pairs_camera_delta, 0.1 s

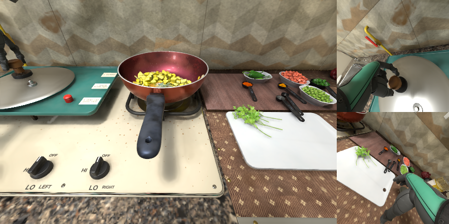R 451 40 262, 0 76 65, 0 -65 76, 96, tips 15 -12 123, 21 106 124, 4 106 125, -13 107 122, -28 104 102. L -488 -155 442, -1 76 65, 64 50 -58, 13, tips -5 -28 124, 35 -68 125, 7 -44 71, -10 -40 65, -21 -40 58. Base. Head 0 24. Camera 305, 0 -76 -65

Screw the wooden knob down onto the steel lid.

R: position x=+0 y=+0 z=+0 | L: position x=+0 y=+0 z=+0 grip=+10 thumb thumb_x=+10 thumb_y=+8 thumb_z=+0 index index_x=-10 index_y=-8 index_z=+0 middle middle_x=+0 middle_y=+0 middle_z=-1 little little_x=+0 little_y=+0 little_z=+0 | base forward=+0 left=+0 turn_left=+0.0
